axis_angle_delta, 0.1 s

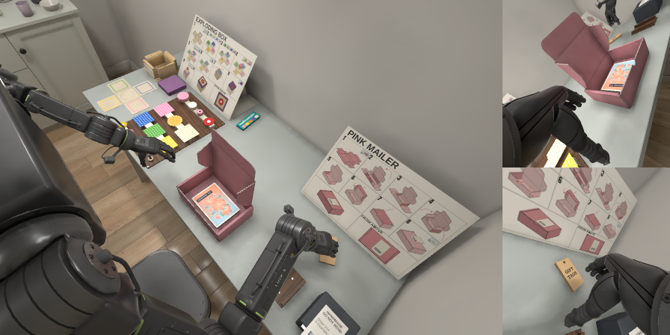R 520 -354 103, 1 0 -100, 80 -60 1, 77, tips 13 -5 104, 18 85 105, 3 85 105, -10 84 102, -23 84 88. L 323 186 127, 11 -7 -99, -84 52 -13, 81, tips 13 10 103, 18 -89 104, 4 -90 105, -10 -90 102, -23 -88 86. Base. Camera 186 -382 858, 41 39 -82, 74 -67 5

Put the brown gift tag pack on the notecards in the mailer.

right position: 5.6 -2.7 -1.8; rotation: 0.02 0.17 -0.98 5.2; gripper: 7.7; thumb: 0.0 0.1 0.1; middle: 0.0 0.0 0.0; ring: 0.0 0.1 0.0; little: 0.0 0.0 0.0
left position: 0.0 0.0 0.0; rotation: -0.95 -0.19 -0.23 0.1; thumb: -0.1 0.0 0.1; index: 0.0 -0.1 0.0; middle: 0.0 0.0 0.1; ring: 0.0 0.0 0.0; little: 0.0 0.0 0.0
base: 0.0 0.0 0.0
